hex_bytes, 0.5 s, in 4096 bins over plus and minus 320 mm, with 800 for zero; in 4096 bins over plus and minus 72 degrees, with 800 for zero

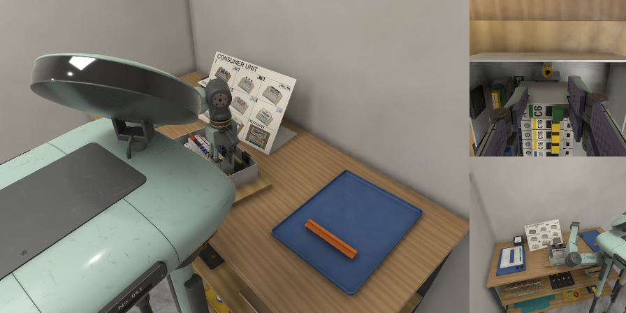R -62 703 844, 0 100 0, -84 0 -54, 44. Base. Camera 829, -2 63 78, 100 4 0

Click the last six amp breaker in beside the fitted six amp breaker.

7FF80083F800800800B63800800800
